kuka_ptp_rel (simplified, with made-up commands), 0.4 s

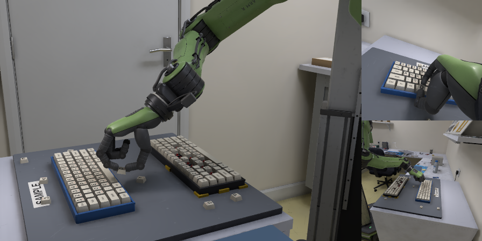R joints -25 55 112 -61 97, 404 -467 54, 29 -2 -96, 53 -83 18, 4, tips 18 32 107, 19 58 108, 7 43 68, -10 41 61. Torso joints 790. Base. Camera 1009 -79 364, -88 -38 -28, -39 92 1

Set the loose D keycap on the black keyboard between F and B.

PTP_REL {A1 -12.22, A2 5.62, A3 10.02, A4 5.82, A5 0.65}
GRIP(0.9)
SET_thumb({thumb_x -0.6, thumb_y 0.9, thumb_z -0.7})
